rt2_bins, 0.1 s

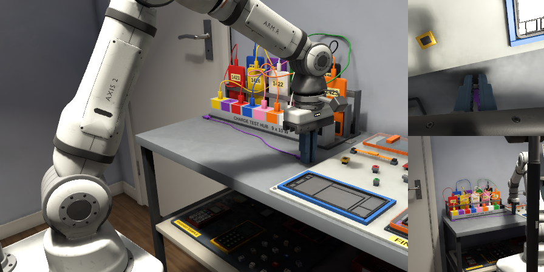R 533 -180 795, -1 0 -100, -98 21 1, 7. Base. Camera -181 -621 1152, 63 70 -34, 72 -69 -7

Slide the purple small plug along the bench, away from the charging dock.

0 114 130 129 128 128 120 255 128 128 128
